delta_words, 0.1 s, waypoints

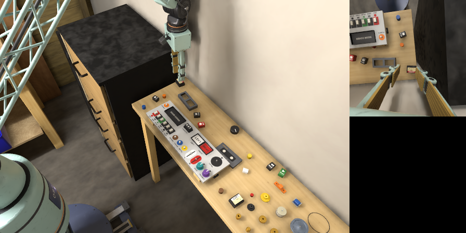R 1 851 970, 1 100 -4, -36 4 93, 58. Base. Camera 947, -2 78 63, 100 2 0

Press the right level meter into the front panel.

R left 2 down 9 away 15 tipaway 2 ccw 5 tipleft 1 B500500500
